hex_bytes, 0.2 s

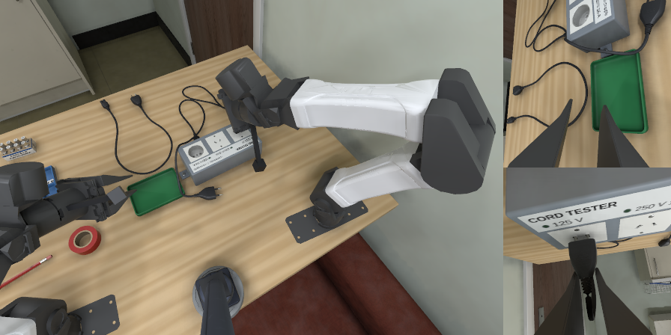R -34 528 464, -35 62 70, -88 4 -47, 17. L -260 517 278, 31 63 72, 17 71 -69, 30. Camera 631, 0 85 53, 100 0 0

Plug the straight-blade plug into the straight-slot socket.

7FE80580680E8827EDCBB800800800800800800999
